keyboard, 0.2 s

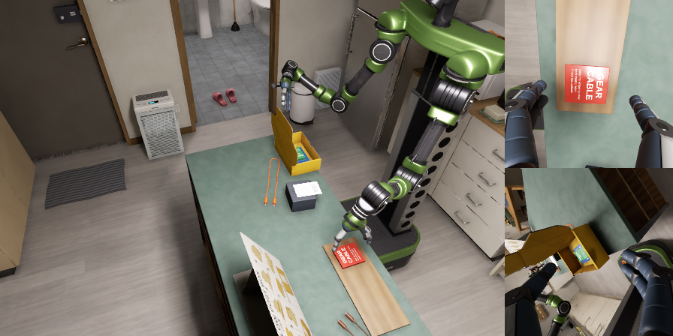R 160 1053 1587, -6 72 -70, 27 68 68, 96, tips 0 -57 146, 12 56 147, -12 56 147. L 357 1124 750, 5 99 -14, -96 0 -29, 121, tips 0 70 146, 12 -69 147, -12 -68 147. Base. Camera 2064, -1 69 72, 100 2 0

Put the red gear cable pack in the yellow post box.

-
